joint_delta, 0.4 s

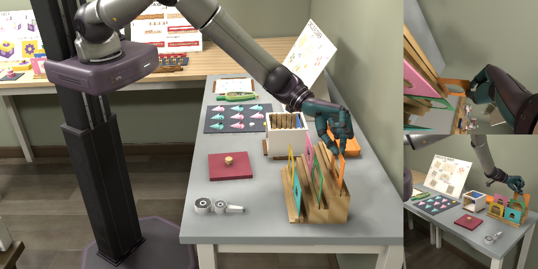R joints 4 70 28 75 37 -46 -104, 781 64 177, 49 -62 -61, 85 50 17, 0, tips 15 39 124, 17 51 126, 7 44 70, -10 40 62, -21 40 55. Torso joints 863. Base. Camera 981 -693 669, -54 67 -50, 81 59 -8

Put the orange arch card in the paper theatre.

R506412520550571507447501t501511496i502489496m500500496r500500496l500500498 T501 B500500500
